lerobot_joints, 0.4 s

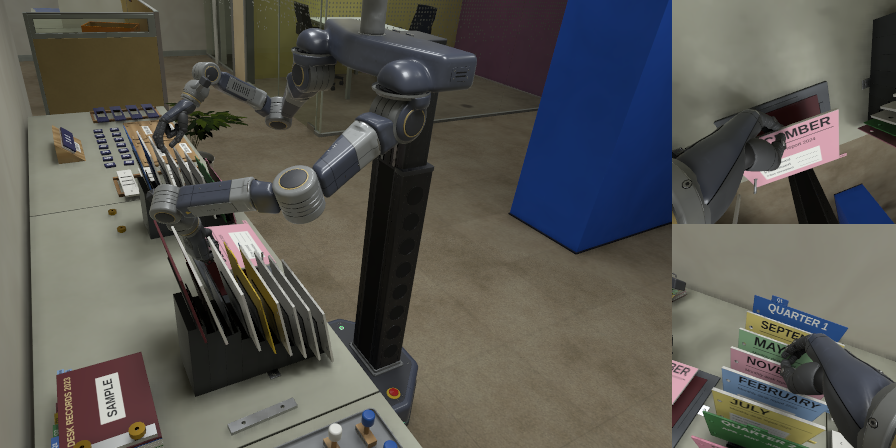R joints 85 53 -66 107 68 -78 18, 460 -319 255, 3 37 -93, 100 -6 1, 8, tips 21 65 111, 21 90 126, 4 86 125, -10 38 58, -21 38 55. L joints 9 67 -87 44 103 -90 52, 442 -5 112, -86 -38 -33, -35 -2 94, 0, tips 22 -68 108, 22 -79 126, 3 -79 127, -10 -38 58, -21 -37 55. Torso joints 632. Base. Camera 742 1070 795, -45 -74 -49, -87 48 6
{"right_j1.pos": 84.5, "right_j2.pos": 52.6, "right_j3.pos": -65.7, "right_j4.pos": 107.5, "right_j5.pos": 68.2, "right_j6.pos": -78.3, "right_j7.pos": 18.3, "right_grip.pos": 9, "right_thumb_x.pos": 20.8, "right_thumb_y.pos": 64.7, "right_thumb_z.pos": 111.4, "right_index_x.pos": 20.9, "right_index_y.pos": 89.6, "right_index_z.pos": 125.6, "right_middle_x.pos": 4.0, "right_middle_y.pos": 86.3, "right_middle_z.pos": 125.4, "right_ring_x.pos": -10.1, "right_ring_y.pos": 37.7, "right_ring_z.pos": 58.2, "right_little_x.pos": -21.2, "right_little_y.pos": 37.5, "right_little_z.pos": 54.7, "left_j1.pos": 9.3, "left_j2.pos": 67.3, "left_j3.pos": -87.5, "left_j4.pos": 43.9, "left_j5.pos": 103.3, "left_j6.pos": -90.0, "left_j7.pos": 51.7, "left_grip.pos": 0, "left_thumb_x.pos": 21.6, "left_thumb_y.pos": -68.1, "left_thumb_z.pos": 107.6, "left_index_x.pos": 21.7, "left_index_y.pos": -78.7, "left_index_z.pos": 126.4, "left_middle_x.pos": 3.5, "left_middle_y.pos": -78.8, "left_middle_z.pos": 127.0, "left_ring_x.pos": -10.0, "left_ring_y.pos": -37.9, "left_ring_z.pos": 58.1, "left_little_x.pos": -20.9, "left_little_y.pos": -37.4, "left_little_z.pos": 54.9, "t1.pos": 631.8, "forward.pos": 0.0, "left.pos": 0.0, "turn_left.pos": 0.0}

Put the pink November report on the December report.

{"right_j1.pos": 88.1, "right_j2.pos": 48.3, "right_j3.pos": -70.2, "right_j4.pos": 107.5, "right_j5.pos": 65.5, "right_j6.pos": -75.7, "right_j7.pos": 14.7, "right_grip.pos": 9, "right_thumb_x.pos": 20.8, "right_thumb_y.pos": 64.8, "right_thumb_z.pos": 111.4, "right_index_x.pos": 21.0, "right_index_y.pos": 89.8, "right_index_z.pos": 125.7, "right_middle_x.pos": 3.9, "right_middle_y.pos": 87.3, "right_middle_z.pos": 125.3, "right_ring_x.pos": -10.3, "right_ring_y.pos": 37.7, "right_ring_z.pos": 58.4, "right_little_x.pos": -20.4, "right_little_y.pos": 37.8, "right_little_z.pos": 54.4, "left_j1.pos": 6.0, "left_j2.pos": 64.6, "left_j3.pos": -89.5, "left_j4.pos": 36.9, "left_j5.pos": 104.0, "left_j6.pos": -86.9, "left_j7.pos": 46.5, "left_grip.pos": 0, "left_thumb_x.pos": 22.5, "left_thumb_y.pos": -80.5, "left_thumb_z.pos": 95.9, "left_index_x.pos": 21.4, "left_index_y.pos": -62.9, "left_index_z.pos": 124.2, "left_middle_x.pos": 3.9, "left_middle_y.pos": -74.0, "left_middle_z.pos": 125.6, "left_ring_x.pos": -10.2, "left_ring_y.pos": -37.8, "left_ring_z.pos": 58.2, "left_little_x.pos": -20.3, "left_little_y.pos": -37.5, "left_little_z.pos": 54.7, "t1.pos": 631.7, "forward.pos": 0.0, "left.pos": 0.0, "turn_left.pos": 0.0}
